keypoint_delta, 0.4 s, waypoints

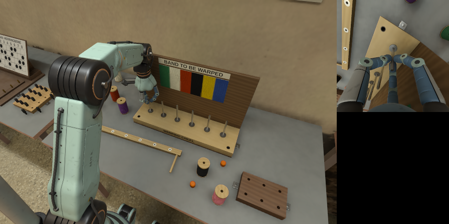R -122 637 646, 1 100 -2, 43 1 90, 6, tips 0 -11 145, 9 5 145, -10 6 145. Base. Camera 753, -3 75 66, 100 4 0

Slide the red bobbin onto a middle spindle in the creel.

R478454505475500449524502551t500472502i526514502m477514501 B500500500
